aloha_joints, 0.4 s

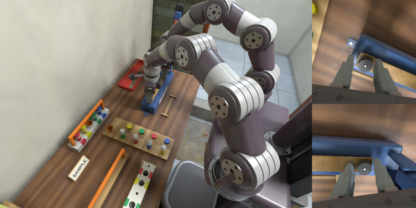R joints 11 31 33 78 -7 37 154, 492 -291 96, 1 -8 -100, 36 -93 8, 39. L joints -33 43 24 66 0 47 -126, 471 -81 95, 0 0 -100, 35 -94 0, 40. Torso joints 671. Base. Camera 208 465 730, 26 -61 -75, -89 -46 8
[-0.582, 0.757, 0.412, 1.157, 0.001, 0.814, -2.202, 0.42, 0.192, 0.541, 0.571, 1.357, -0.129, 0.647, 2.682, 0.41, 0.671, 0.000, 0.000, 0.000]

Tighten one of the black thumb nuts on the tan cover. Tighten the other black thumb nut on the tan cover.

[-0.583, 0.659, 0.406, 1.213, -0.003, 0.846, -2.189, 0.63, 0.182, 0.441, 0.557, 1.413, -0.130, 0.688, 2.689, 0.41, 0.671, 0.000, 0.000, 0.000]
